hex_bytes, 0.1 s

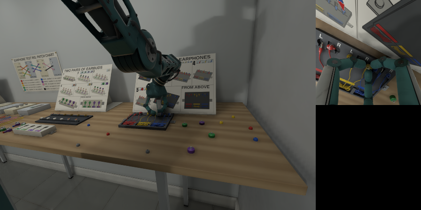R -25 245 630, -5 100 2, 94 6 -34, 15, tips 0 -16 136, 13 8 136, -14 8 136. Base. Camera 255, -3 30 95, 100 10 0

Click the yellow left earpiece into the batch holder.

800800800800800800E54800800800800800800800800800800800800
